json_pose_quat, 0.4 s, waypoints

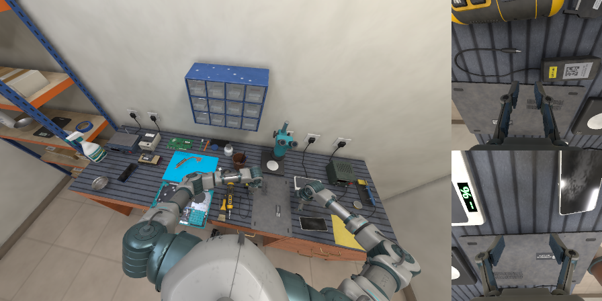R 466 -295 811, 0 5 -100, -99 -11 -1, 82. L 452 -24 817, 0 -3 -100, 99 12 0, 29. Base. Camera 63 19 1734, 56 18 -81, 31 -95 0
{"right": {"position": [0.466, -0.295, 0.811], "rotation": [0.018, -0.746, 0.666, 0.016], "gripper": 0.082}, "left": {"position": [0.452, -0.024, 0.817], "rotation": [0.012, 0.664, 0.748, -0.012], "gripper": 0.029}, "base": [0.000, 0.000, 0.000]}

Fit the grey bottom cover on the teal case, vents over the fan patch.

{"right": {"position": [0.465, -0.295, 0.812]}, "left": {"position": [0.452, -0.021, 0.816], "rotation": [0.013, 0.663, 0.748, -0.012]}}
